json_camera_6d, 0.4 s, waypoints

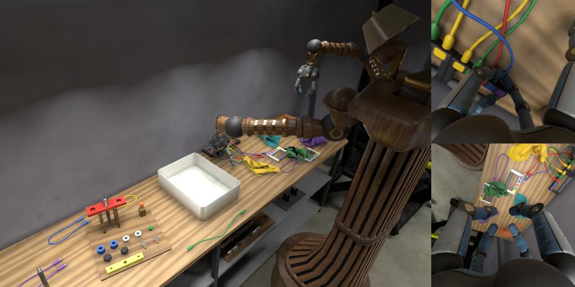R 546 -311 1795, -5 84 54, -41 -52 75, 44, tips 0 -32 178, 31 0 179, 0 31 178, -32 0 179. L 22 80 1995, -7 79 61, 64 50 -58, 163, tips 0 148 155, 11 -1 175, 0 -34 132, -10 -1 175. Base. Camera 1170, 5 -84 -54
{"right": {"position": [0.546, -0.311, 1.795], "rotation": [-0.911, 0.184, -0.369, -0.409, -0.516, 0.753], "gripper": 0.044, "thumb": [0.000, -0.032, 0.178], "index": [0.031, 0.000, 0.179], "middle": [0.000, 0.031, 0.178], "ring": [-0.032, 0.000, 0.179]}, "left": {"position": [0.022, 0.080, 1.995], "rotation": [0.767, -0.353, 0.536, 0.639, 0.504, -0.581], "gripper": 0.163, "thumb": [0.000, 0.148, 0.155], "index": [0.011, -0.001, 0.175], "middle": [0.000, -0.034, 0.132], "ring": [-0.010, -0.001, 0.175]}, "base": [0.000, 0.000, 0.000]}

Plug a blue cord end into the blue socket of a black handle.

{"right": {"position": [0.545, -0.311, 1.795], "rotation": [-0.911, 0.184, -0.368, -0.409, -0.516, 0.753], "gripper": 0.044, "thumb": [0.000, -0.032, 0.178], "index": [0.031, 0.000, 0.179], "middle": [0.000, 0.031, 0.178], "ring": [-0.032, 0.000, 0.179]}, "left": {"position": [0.027, 0.085, 1.993], "rotation": [0.759, -0.320, 0.567, 0.640, 0.528, -0.558], "gripper": 0.163, "thumb": [0.000, 0.148, 0.154], "index": [0.009, 0.000, 0.174], "middle": [0.000, -0.034, 0.132], "ring": [-0.005, 0.000, 0.172]}, "base": [0.000, 0.000, 0.000]}
